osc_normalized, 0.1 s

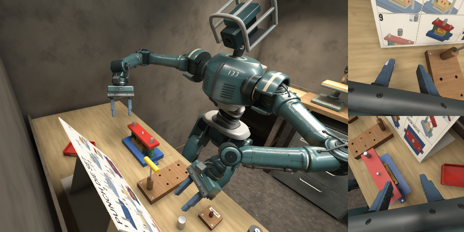R 527 -183 177, 22 51 -83, 93 -37 2, 58. L 536 244 84, 61 -20 -77, -30 -95 0, 47. Base. Camera 832 463 594, -60 -62 -50, -76 64 11

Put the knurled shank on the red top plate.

[0.067, -0.088, 0.039, 0.020, -0.004, -0.093, -0.05, 0.038, 0.058, -0.017, 0.006, 0.001, 0.074, 0.15, 0.000, 0.000, 0.000]
